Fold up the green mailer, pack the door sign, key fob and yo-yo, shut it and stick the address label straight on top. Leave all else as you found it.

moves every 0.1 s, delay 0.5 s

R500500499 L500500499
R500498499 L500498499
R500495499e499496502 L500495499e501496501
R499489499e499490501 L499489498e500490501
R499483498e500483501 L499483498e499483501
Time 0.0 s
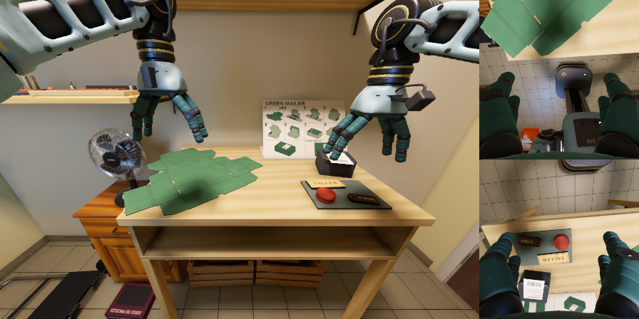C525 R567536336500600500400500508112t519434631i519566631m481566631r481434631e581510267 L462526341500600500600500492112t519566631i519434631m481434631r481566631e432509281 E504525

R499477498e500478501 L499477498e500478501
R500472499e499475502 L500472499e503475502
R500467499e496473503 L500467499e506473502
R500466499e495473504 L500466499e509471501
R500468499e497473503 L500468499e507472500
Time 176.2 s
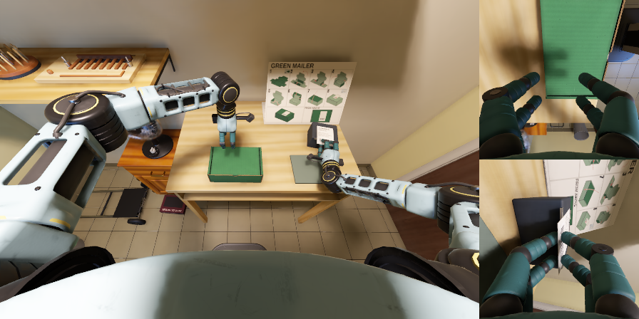C558 R599653366525521595505402520000t519495632i519510632m481510632r481491631e611584271 L488628353500600500499500400050t518533631i519467631m481467631r481533631e428561307 E500558

R499489500r500522485
R499487500r500522486
R500483501
R500483501
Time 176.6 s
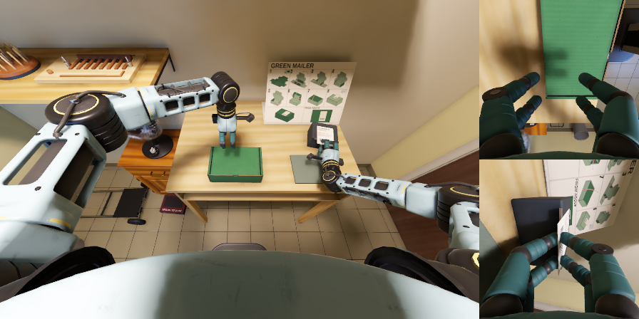C558 R599652366525521595505402520000t519497630i519507631m481507630r481495629e611584270 L488628353500600500499500400050t518533631i519467631m481467631r481533631e428561307 E500558

R500483501
R499483500
R499483499
R499483498
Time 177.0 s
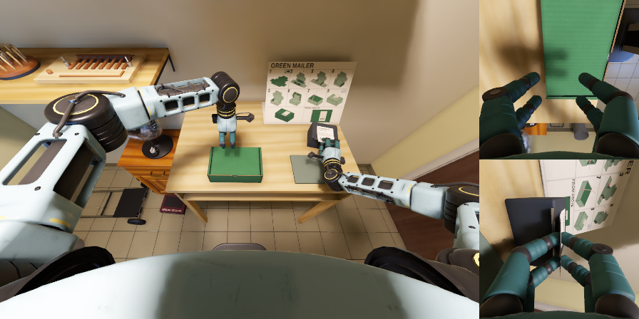C558 R599649367525521595505402520000t519497630i519507631m481507630r481496628e613582269 L488628353500600500499500400050t518533631i519467631m481467631r481533631e427561307 E500558

R498484497
R498485495
R497486492
R497487490
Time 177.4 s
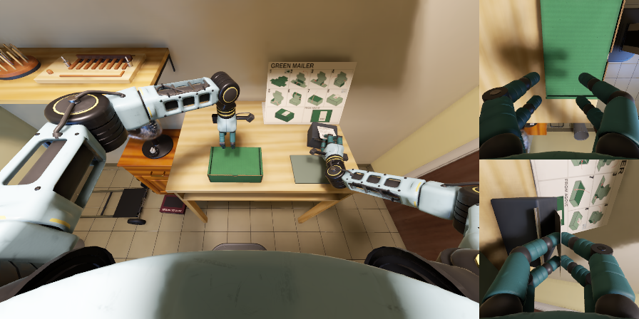C558 R599644367525521595505402520000t519497630i519507631m481506630r481496628e615579268 L488628353500600500499500400050t518533631i519467631m481467631r481533631e427561307 E500558

R497491491
hold
hold
hold
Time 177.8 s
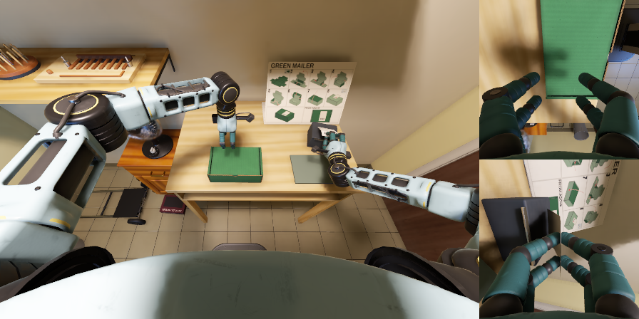C558 R599639366525521595505402520000t519497630i519507631m481506630r481496628e617576266 L488628353500600500499500400050t518533631i519467631m481467631r481533631e427561307 E500558

hold
R478498488500494499500
R456497478500487499500e502498497
R438496469500483500500e502499496
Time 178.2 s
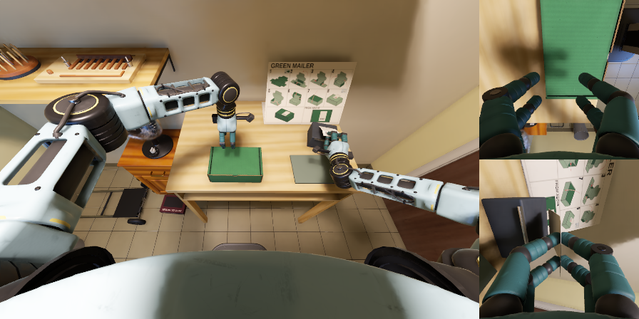C558 R598637364525521595505402520000t519497630i519507631m481506630r481496628e618575264 L488628353500600500499500400050t518533631i519467631m481467631r481533631e427561307 E500558

R430496467500483500500e499503500
R427498467500487500500e494510506
R425499467500491500500e489517512
R422499466500494500500e482524518
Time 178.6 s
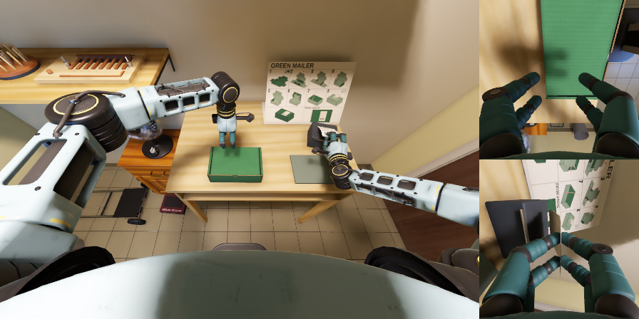C558 R592637361520521596503402521000t519497630i519507631m481506630r481496628e618575263 L488628353500600500499500400050t518533631i519467631m481467631r481533631e427561307 E500558

R419501464e474532523
R417501463e464539526
R416503463e456544526
R417503467e449545524
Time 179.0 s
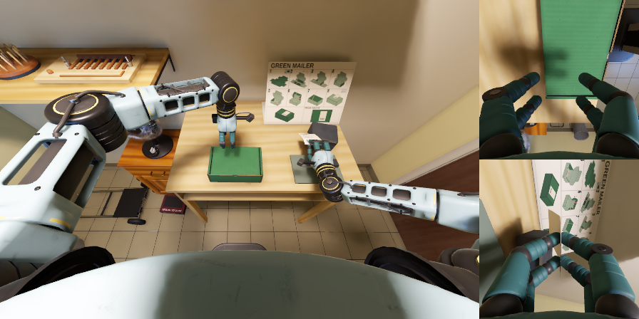C558 R569636351505521598500402521000t519497630i519507631m481506630r481496628e617577265 L488628353500600500499500400050t518533631i519467631m481467631r481533631e427561307 E500558

R421504472e443542521
R426504481e442536518
R432504489e443530515
R438504495e445524512
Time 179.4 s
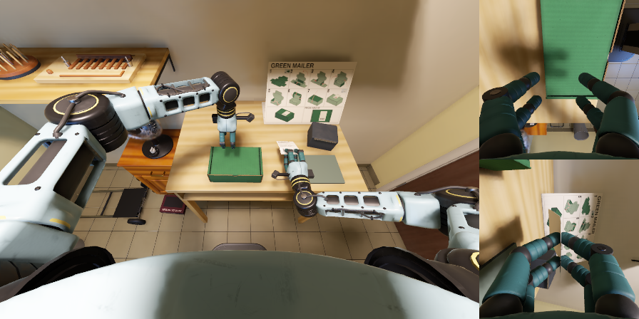C558 R543637339502521598500402521000t519497630i519507631m481506630r481496628e607589272 L488628353500600500499500400050t518533631i519467631m481467631r481533631e428561307 E500558

R444505497e449519509
R454504499
R464504499
R478502500i500470480m500474483r500521486
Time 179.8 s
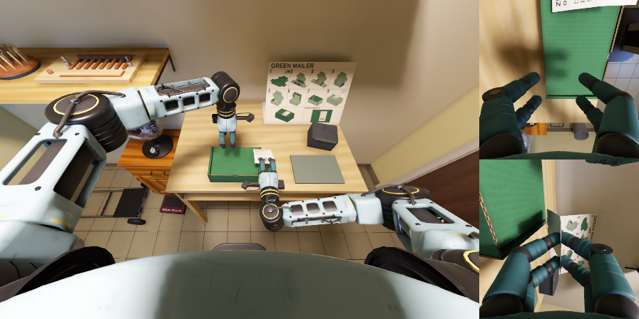C558 R518638332502521598500402521000t519497630i519507631m481506630r481496628e589602279 L488628353500600500499500400050t518533631i519467631m481467631r481533631e428561307 E500558

hold
hold
R500500499
hold
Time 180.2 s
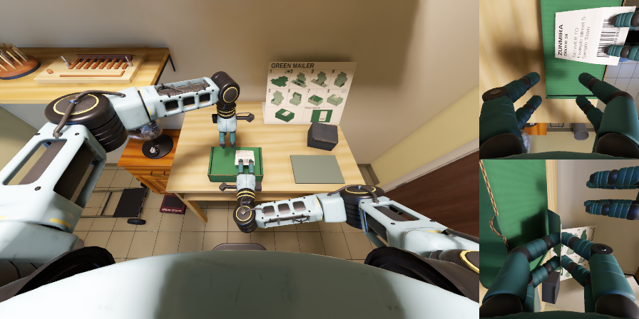C558 R502640332502521598499402521000t519497630i519507631m481506630r481496628e574607281 L488628353500600500499500400050t518533631i519467631m481467631r481533631e428561307 E500558

hold
hold
hold
R501500499
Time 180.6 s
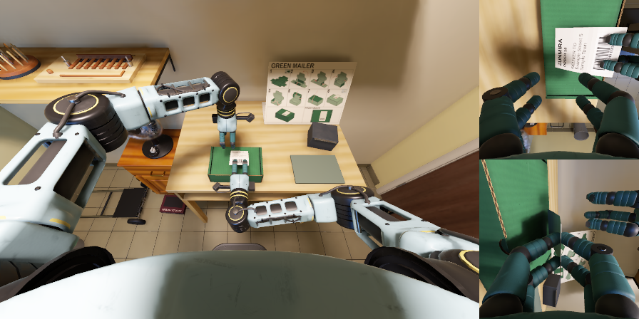C558 R499640332502521598500402521000t519497630i519507631m481506630r481496628e571608281 L488628353500600500499500400050t518533631i519467631m481467631r481533631e428561307 E500558

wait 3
R501500499493500500500 L511506498t500494500i500506500m500506500r500494500
R502501499486500500500 L521512497t500488500i500512500m500512500r500488500
R502502499480500501500 L527517497t500488500i500513500m500512500r500488500
R503503499477501501500e507494504 L527519497t500487500i500513500m500512500r500488500
R502503499477500501500 L522520497t500497499i500504499m500504499r500496499
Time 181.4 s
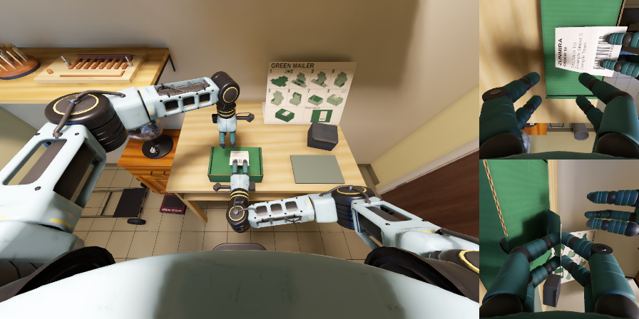C558 R499640332502521598500402521000t519497630i519507631m481506630r481496628e572608281 L488628353500600500499500400050t518533631i519467631m481467631r481533631e428561307 E500558

R501503500478500500500 L517522497t500493498i500510497m500510497r500490497
R500502499484500500500 L511523498t500498499i500503499m500503499r500498499
L506525498t500493498i500510497m500509497r500491497
L502525498t500500501i500500501m500501501r500500501
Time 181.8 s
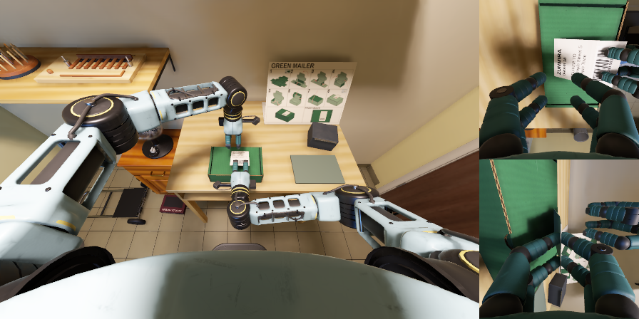C558 R500642332502539592500408539000t519497630i519507631m481506630r481496628e574607281 L495633353500600500499500400026t518521631i519479632m481478631r481521631e435564308 E500558

L501525498t500499500i500504499m500503500r500497500
L500521499t500502502i500497502m500498502r500502502
L500517499t500497499i500505499m500504499r500496499
L500511499t500501501i500498501m500499501r500502501
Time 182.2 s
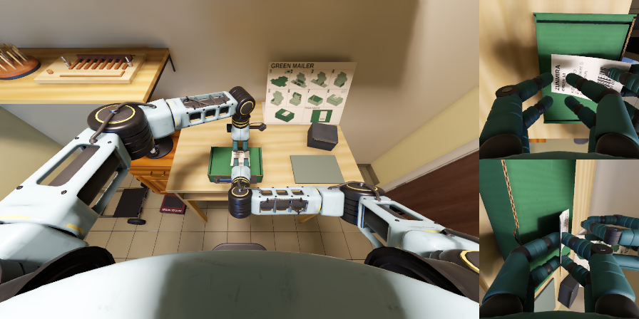C558 R500643332502557582500418557000t519497630i519507631m481506630r481496628e575606282 L500641353499600500499500400014t518515630i519486630m481484630r481515630e441568307 E500558

L499508498i500497501m500499501
L499506499i500496501m500497501
Lt500503502i500496501m500497501r500504502
Li500496501
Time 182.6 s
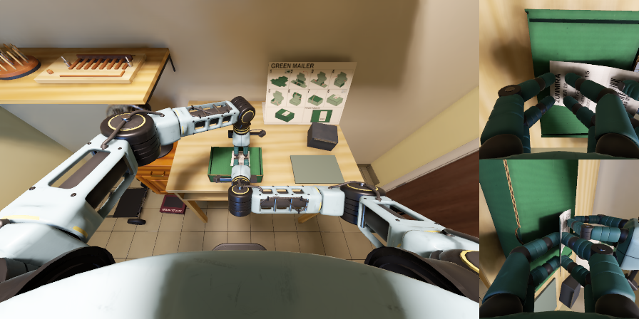C558 R500643332502558582500418558000t519497630i519507631m481506630r481496628e575606282 L500648353500600500499500400012t518515631i519487630m481486630r481514630e443572306 E500558

Lt501504502i500495502m500496502r500505502
Lr500505502
Lt501505502i500494502m500495502r500505502
R500498499t500509495i500483491m500486493r500511494 Lm500494502r500506502
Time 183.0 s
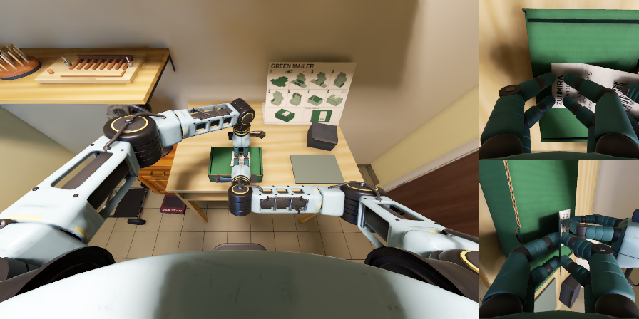C558 R500643333502557582500418557000t519497630i519507631m481506630r481496628e575606283 L500649353500600500499500400010t518513630i519487630m481487630r481513630e443573306 E500558

R500497500t500501500i500501500m500501500r500501500 Lt500505502i500493502
R500496500t500498500i500502500m500502500r500498500 Lm500493503
R500496500t500496500i500504500m500504500r500496500 Lt500506502i500492503r500506503
R500496500t500487500i500510500m500510500r500488501 Lm500492503
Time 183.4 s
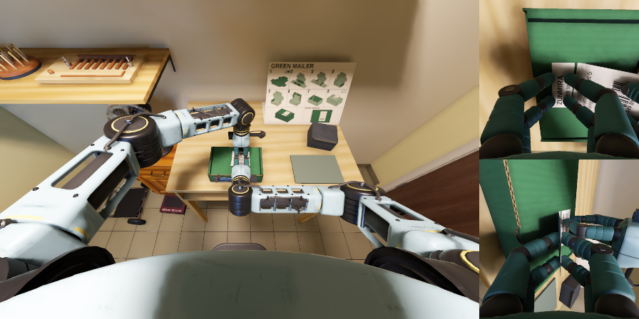C558 R500643333502557582500418557000t519497630i519507631m481506630r481496628e575606283 L500649353500600500499500400011t519514631i519487630m481487630r481514630e443573306 E500558

R500496501t500477500i500522500m500522500r500472501 Li500492503r500506502
R500496501t500468498i500525500m500525500r500462499 Lm500492502
Rt500468497m500520500r500462498
Rt500475496r500469496 Lr500504501
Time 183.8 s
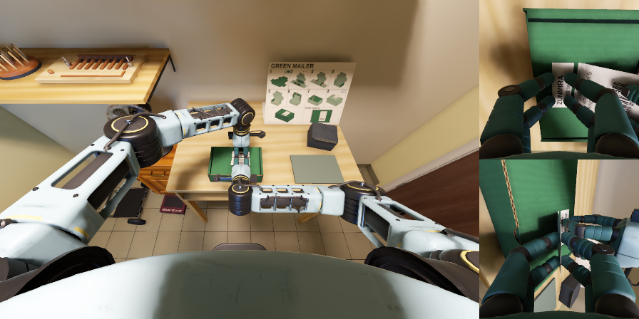C558 R500643333502557582500418557000t519494630i519509631m481509631r481494629e575606283 L500649353500600500499500400013t519515631i519486630m481487630r481515631e443573306 E500558

Rt500484497i500510501m500509501r500480497 Lt500499500i500493502m500493502
Rt500491498i500511501m500510501 Lr500500499
Rt500505502i500498501m500498501r500503502 Lt500497499r500499500
Rt500515502i500487498m500486498r500517501 Lt500497499i500492502r500498499
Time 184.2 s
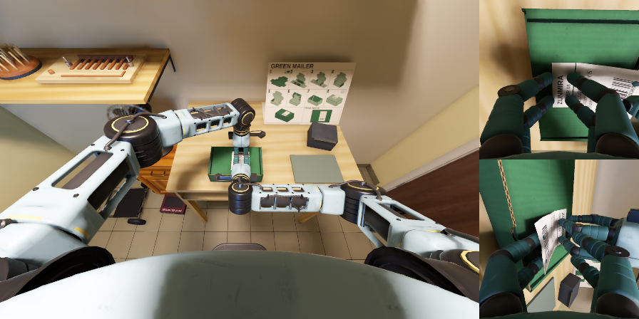C558 R500642334502557582500418557048t519464630i519528631m481528630r481462630e575605284 L500649353500600500499500400018t519519632i519485631m481485631r481518632e444573307 E500558

Rt500522501i500476494m500475494r500529499 Lt500496499
Rt500520499i500477493m500476493r500528497 Lt500497499r500499500
Rt500517497i500480493m500480493r500524495 Lr500498500
Rt500515497i500484495m500485495r500518495 Lm500495502
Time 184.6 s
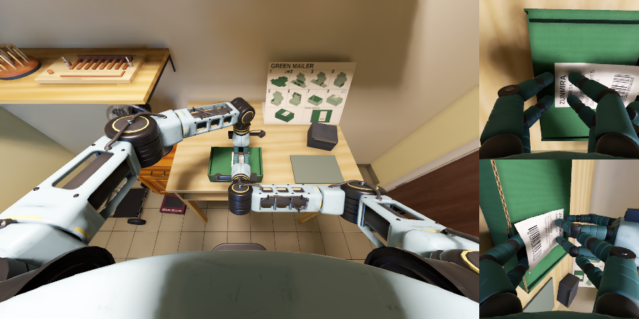C558 R500641333502556583500417556063t518453628i519531631m481533631r481453629e575605283 L500649353500600499499499400018t519519632i519485631m481484631r481519632e444573306 E500558

Rt500512498i500488497m500488497r500513496 Lm500496501r500498499
Rt500509499i500491499m500491499r500511497 Li500494501
Rt500507499i500492499m500492499r500510497 Lr500498499
Rt500507499i500492498m500491498r500512496 Lt500501500i500494502m500496502
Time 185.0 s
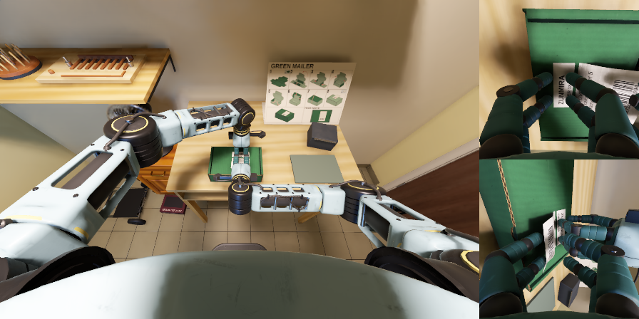C558 R500641333502557582500418557016t518476629i519508625m481508625r481481628e575605284 L500649354500600501499501400016t519515631i519484631m481483631r481517632e443573307 E500558

Ri500491497m500491496r500513495
Lm500497502r500500501
R500501500 Lr500501500
R500502499t500507497i500492495
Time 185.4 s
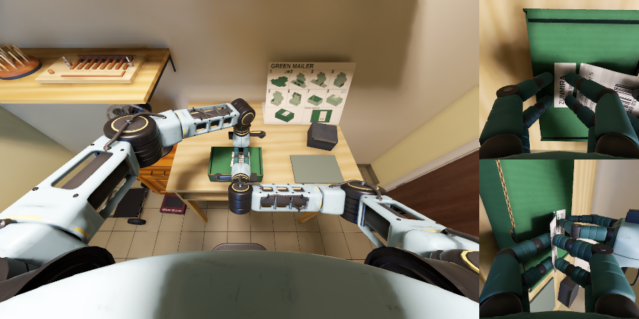C558 R500641333502557582500418557000t518487628i519499624m481500624r481487627e575605284 L500649353500600501499501400015t519515631i519484631m481483631r481515631e443573307 E500558

Lr500501500
R500503498 Lt500500501i500494503m500497503
R500503497
R500504497
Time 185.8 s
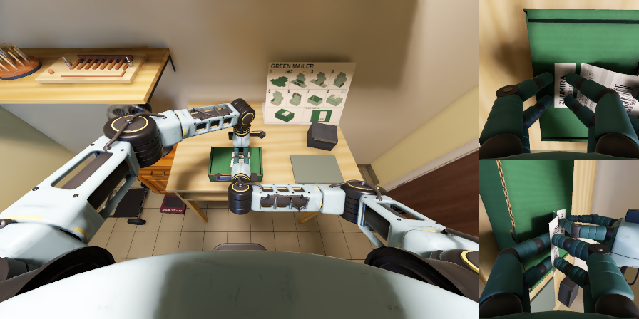C558 R500641333502557582500418557000t518487629i519498625m481499625r481488628e575605284 L500649354500600501499501400015t519516631i519484631m481484631r481515631e443573307 E500558

R500504497 Lm500497502
R500504497 Li500494502
R500503497
R500503497m500491495
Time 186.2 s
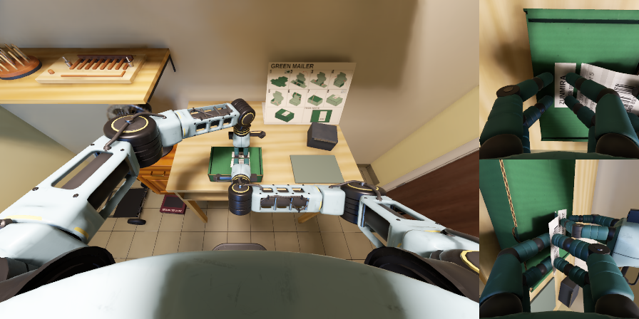C558 R500642333502557582501418557000t518487628i519498625m481499625r481488628e575606283 L500649354500600501499501400015t519516631i519484631m481484631r481516631e443573307 E500558

Ri500491495
R500502498 Lt500500499
R500501498 Lm500497501
hold
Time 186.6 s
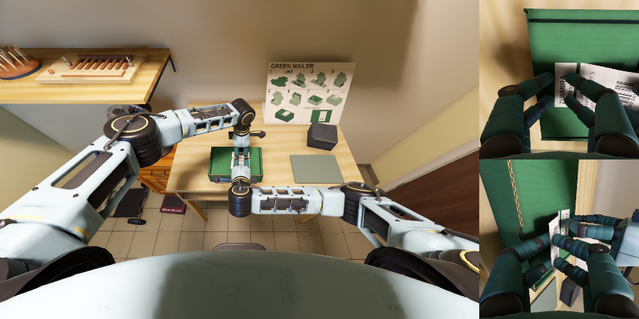C558 R500643332502557582500418557000t518487628i519498625m481499625r481488628e575606283 L500649354500600501499501400015t519516632i519485631m481484632r481516631e443573307 E500558

hold
hold
hold
hold
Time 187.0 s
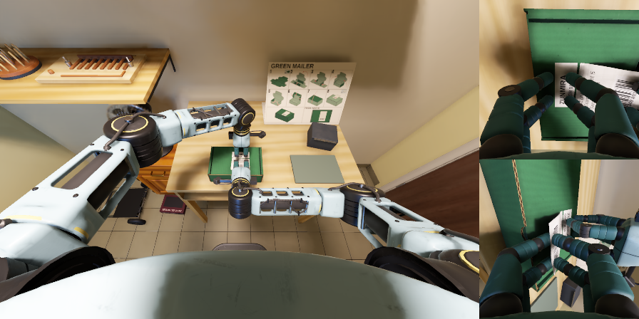C558 R500644331502557582500418557000t518487628i519498625m481499625r481487628e575606282 L500649354500600501499501400015t519516631i519485631m481484631r481516631e443573307 E500558

L499497498i500492501
L498489498
L495486499i500493501e493490503
L489487498i500501500m500501499
L472492496i500505499m500502499
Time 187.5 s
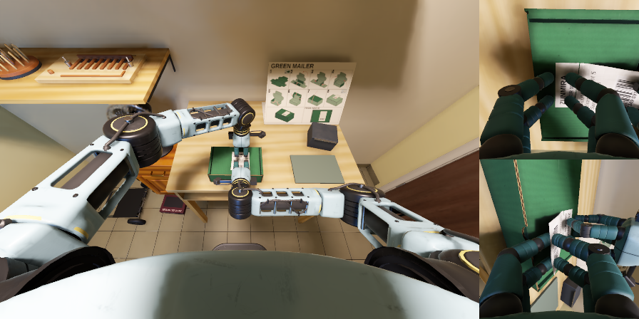C558 R500644331502557582500418557000t518487628i519498625m481499625r481488628e575606282 L500649353500600501499501400014t519516631i519485631m481485631r481516631e443573307 E500558

L456496494i500506499
L449499495
L453501496
L468506497
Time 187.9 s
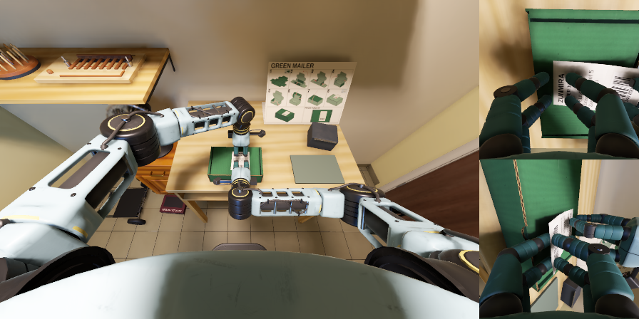C558 R500644330502558582500418558000t518487628i519498625m481499625r481488628e575606281 L499646352500600500499500400021t519516631i519478632m481482632r481516631e440570306 E500558

L483509497
R501498500503500500500 L495512498
R501496500507500500500 L499511498
R500493501513500500500e499498502 L501508499
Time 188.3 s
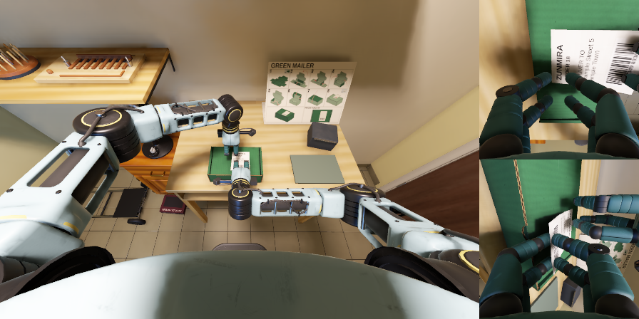C558 R500644330502557582500418557000t518487628i519498625m481499625r481488628e575606281 L486645352500600501499501400016t519516631i519483631m481483632r481516631e426569306 E500558

R500491502517500500500 L500504499
R500490503518499500500 Lm500501500
R500490504516499500500
R500491504514500500500t500506498i500490494
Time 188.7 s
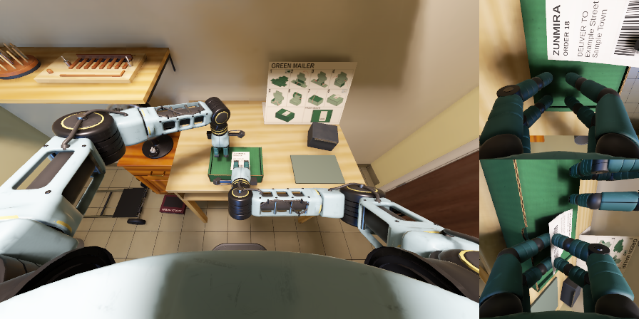C558 R500644330502556583500417556000t518487628i519498625m481499625r481488628e575606281 L480648351500600500499500400016t519516631i519484631m481484632r481516631e424570305 E500558

R500491504512500500500
R500491503511500500500
R500492503510500500500
R500493502508500500500
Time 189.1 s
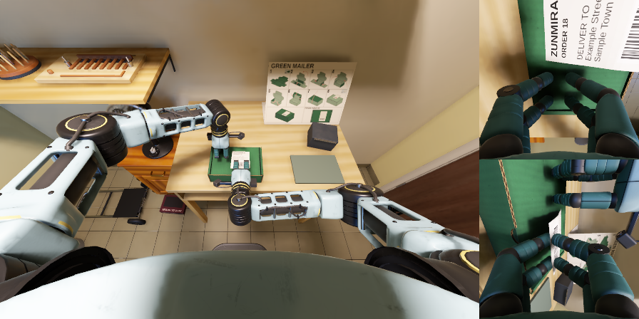C558 R500641332502541591500409541000t518487628i519498625m481499625r481488628e575606282 L480649352500600501499501400015t519516631i519485631m481484631r481516631e424571305 E500558

R500494501506500500500
hold
R500498500502500500500
Li500499501
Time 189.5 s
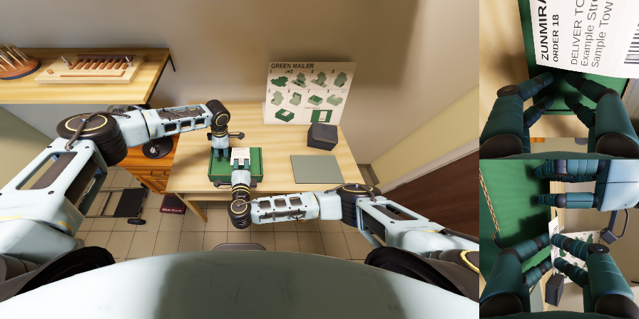C558 R500637333502528596500404528000t518486629i519498625m481499625r481488628e574607282 L480649352500600501499501400015t519516631i519485631m481485631r481516631e424571305 E500558

hold
hold
R500502500493500500500 L500495498
R500505500487500500500 L500488498e498493501
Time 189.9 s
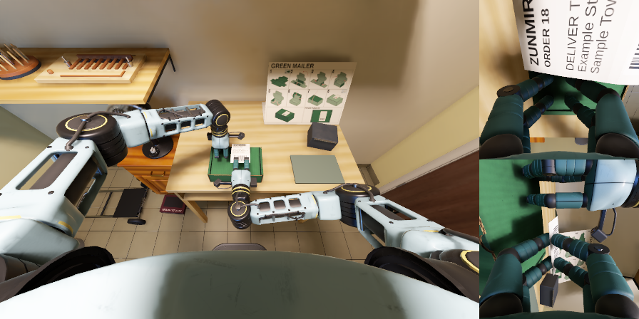C558 R500636334502522598500402522000t518486629i519498625m481499625r481488628e574607282 L480649352500600501499501400015t519516631i519485631m481485631r481516631e424571305 E500558

R500507500482500500500e504496504 L500482499e497489502
R500508500482500500500 L500481499
R500509500483500500500 L502484499
R500509500485500500500 L504489500i500501499
R501510500487500501500 L509492504
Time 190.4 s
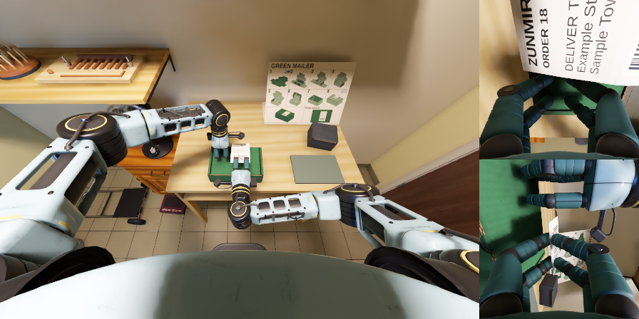C558 R500636334502525597500403525000t518486629i519498625m481499625r481488628e574606282 L480648351500600500499500400016t519516631i519484631m481485631r481516631e424570305 E500558

R501510499488500500500 L515495507
R501510499490500500500 L528497508
R501508499492500500500 L540500506
R500505499 L546503504
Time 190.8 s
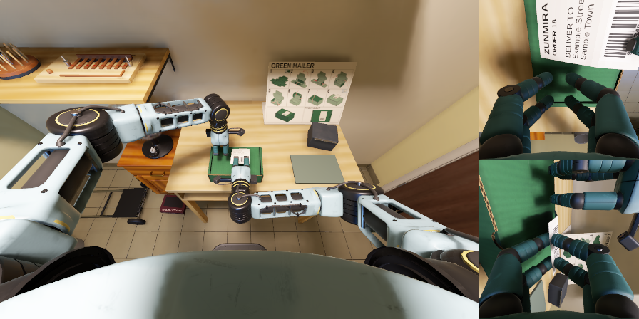C558 R500639334502543590500410543000t518486629i519497625m481499625r481488628e575605283 L481643351500600500499500400016t519516631i519484632m481485631r481516631e423567305 E500558

L544505502
R500501499499500500500 L531511500
L516516499
L504518499
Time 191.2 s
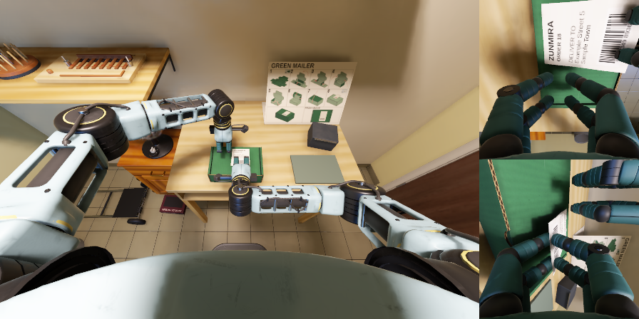C558 R500643334502555584500416555000t518486629i519497625m481499625r481488628e575605282 L487641354500600500499500400015t519516631i519485631m481485631r481516631e431568307 E500558

L500517499
L499513499
L500510498
Lm500499500
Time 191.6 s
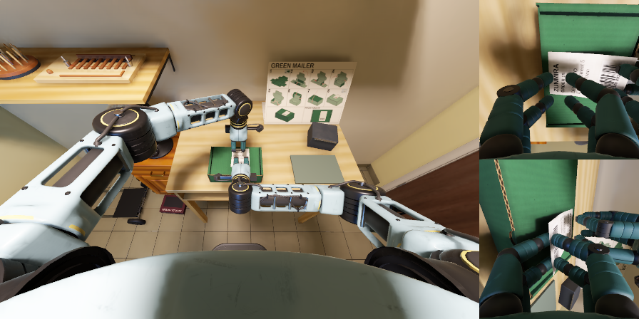C558 R500644334502557582500418557000t518486629i519497625m481499625r481488628e574605282 L499644355499600500499500400015t519516631i519485631m481485631r481516631e443570306 E500558

hold
Lt500500501i500499501
Lt500498500i500502500m500503500r500497499
Lt500495499i500507498m500508498r500492498
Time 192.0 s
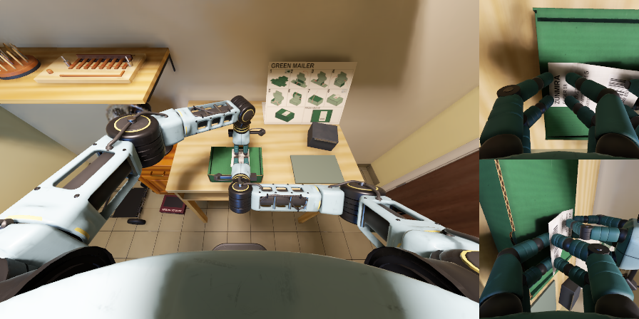C558 R500644334502558582500418558000t518486629i519498625m481499625r481488628e575605282 L500648355500600500499500400015t519516631i519485631m481485631r481516631e445573306 E500558

Lt500492497i500512496m500512496r500488496
R500498499t500503499i500495497m500495498r500507498 Lt500500501i500499501m500498501r500502501
R500497500t500499500i500501500m500501500r500499500 Li500496502
R500495500t500498500i500502500m500502500r500498500 Lt500506503i500494503m500494503
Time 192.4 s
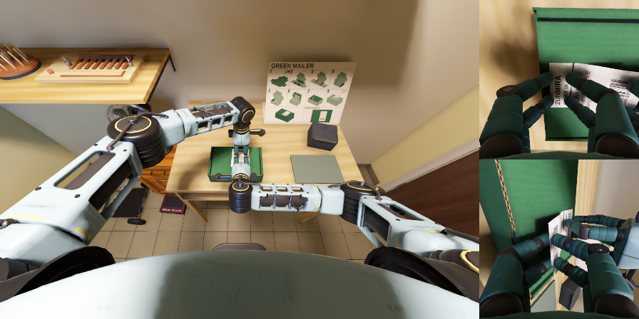C558 R500644335502557582500418557000t518486629i519498625m481499625r481487628e575606283 L500649355500600501499501400015t519516631i519485630m481485630r481515631e445573306 E500558

R500494501t500496500i500504500m500504500r500496500 Lt500507503i500493503m500494503r500506502
Rt500489501i500520503m500519503r500488501 Lt500508502m500494502r500505501
Rt500475501i500532505m500531505r500474501 Li500493502m500494502r500505501
R500498499t500472501i500531505m500530505r500471501 Lt500508501m500494502
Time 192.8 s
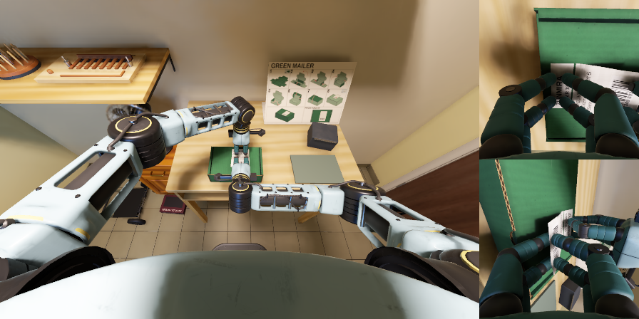C558 R500644334502558582500418558000t518486629i519498625m481499625r481487629e575605283 L500649356500600501499501400005t519510629i519489629m481489629r481509629e445573306 E500558

Rt500475499i500522503m500522503r500474499 Li500492502m500493502r500504501
Rt500484498i500512501m500512501r500481498 Lt500506501
Ri500510501m500509500 Lr500501501
Rt500499500i500498500m500498500r500500501 Lt500502502i500492503m500493503
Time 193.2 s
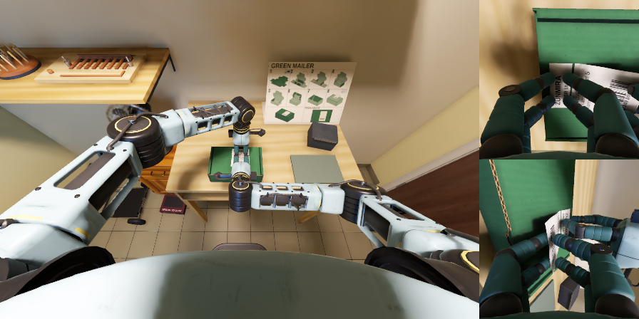C558 R500643335502557582500418557012t518479630i519507627m481508627r481480630e575605283 L500649355500600501499501400010t519513631i519487630m481487630r481514631e445573306 E500558

R500500500500500500500t500509501i500490499m500489499r500512501 L500500500500500500500t500501501r500498501
Rt500515500i500481496m500481496r500520499 Lt500500501r500498500
Rt500515500i500481496m500481496r500522498 Lm500493502r500498500
Rt500514498i500484496m500484496r500519497 Lt500498499r500498499
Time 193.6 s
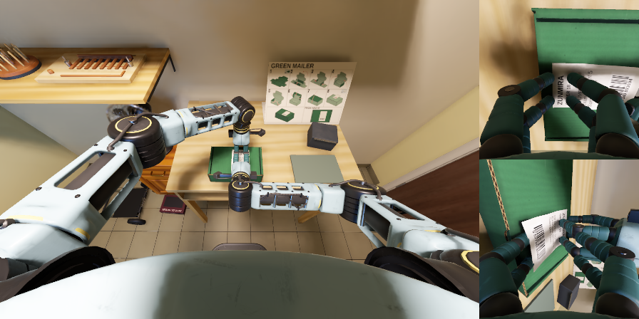C558 R500642335502557582501418557058t518457630i519530630m481530630r481456630e575605284 L500649355500600500499500400017t519519631i519486630m481486630r481518631e446573306 E500558

Rt500512498i500486497m500486497r500516497 Lt500497499
Rt500509499i500491499m500491499r500511498 Lt500496499m500496501
Rt500503500i500498501m500498501r500502500 Li500495501
R500500500t500498502i500504504m500504504r500495502 L499504500t500499500m500497501
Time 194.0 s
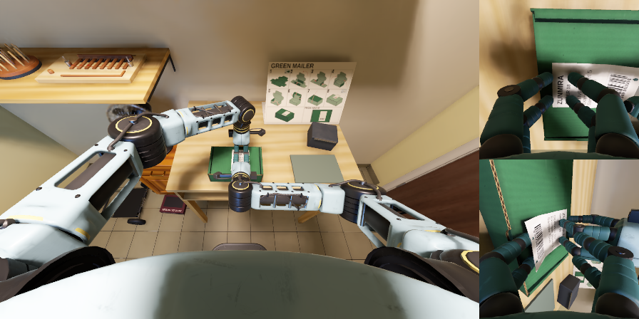C558 R500642335502557582501418557038t519466630i519520629m481520629r481467631e575605284 L500648355500600500499500400019t519519632i519484632m481484632r481517632e445573306 E500558

R500499501499500500500t500498502i500504504m500504504r500496502 L499506500m500498501
R500498501i500503503m500503503r500497502 L498507499500500500500i500496501
Li500496501m500498501
Ri500501501m500501501
